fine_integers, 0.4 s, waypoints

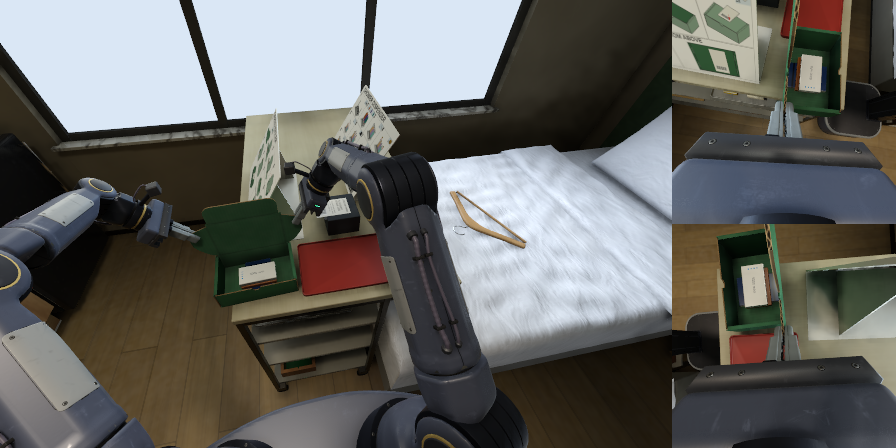R 610 -21 160, 0 52 -86, 100 0 0, 2. L 601 253 160, 4 -64 -76, -100 -7 0, 2. Base. Head -12 47. Camera 53 -15 728, 67 -14 -73, -21 -98 0
61033,-2149,15979,-19181,-19100,-5280,209,60066,25328,16022,18847,-17585,6897,210,0,0,0,-2102,8196

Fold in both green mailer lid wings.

59354,-1939,15940,-22094,-16570,-6570,0,58444,25057,15923,21596,-15165,8317,0,4,-19,1,-2109,8197
